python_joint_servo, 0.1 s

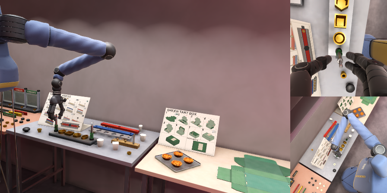R joints 84 41 -119 127 -67 -21 2, 491 -197 935, -4 -2 -100, -99 16 4, 38, tips 0 -31 177, 15 30 178, -15 30 178. Torso joints 925. Base. Camera -900 -1172 1419, 96 20 -17, 22 -97 7
arm.servo_j([1.473, 0.711, -2.081, 2.212, -1.166, -0.361, 0.035])
arm.gripper.move(0.038)
arm.move_thumb(0.000, -0.031, 0.177)
arm.move_index(0.015, 0.030, 0.178)
arm.move_middle(-0.015, 0.030, 0.178)
torso.move(0.925)
base.move(0.000, 0.000, 0.000)

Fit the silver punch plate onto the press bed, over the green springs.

arm.servo_j([1.535, 0.724, -2.059, 2.264, -1.211, -0.302, 0.081])
arm.gripper.move(0.067)
arm.move_thumb(0.000, -0.046, 0.177)
arm.move_index(0.015, 0.044, 0.178)
arm.move_middle(-0.015, 0.044, 0.178)
